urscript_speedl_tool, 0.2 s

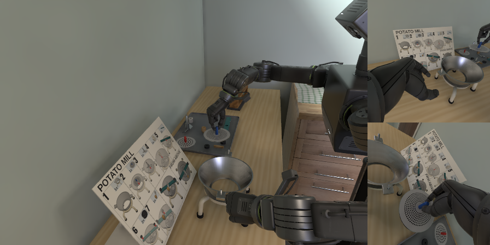R 100 464 806, 1 100 0, -93 1 -38, 1, tips 13 30 105, 13 49 105, 6 38 53, -8 35 47, -18 35 43. L 116 462 413, 22 77 60, 94 0 -34, 23, tips 13 -14 104, 13 -64 105, 5 -36 62, -8 -34 56, -17 -33 50. Base. Camera 1498, -3 47 88, 100 7 0

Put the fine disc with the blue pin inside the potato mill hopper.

speedl(in_tool([0.220, 0.104, -0.003, 0.01, 0.02, -0.39]), a=5) # right
rq_move(255) # right
set_thumb([0.000, 0.000, 0.000]) # right
set_index([0.000, 0.000, 0.000]) # right
set_middle([0.000, 0.000, 0.000]) # right
set_ring([0.000, 0.000, 0.000]) # right
set_little([0.000, 0.000, 0.000]) # right
speedl(in_tool([0.000, 0.000, 0.000, 0.00, 0.00, 0.00]), a=5) # left
rq_move(182) # left
set_thumb([0.000, 0.000, 0.000]) # left
set_index([0.000, 0.000, 0.000]) # left
set_middle([0.000, 0.000, 0.000]) # left
set_ring([0.000, 0.000, 0.000]) # left
set_little([0.000, 0.000, 0.000]) # left
set_base([0.000, 0.000, 0.00])
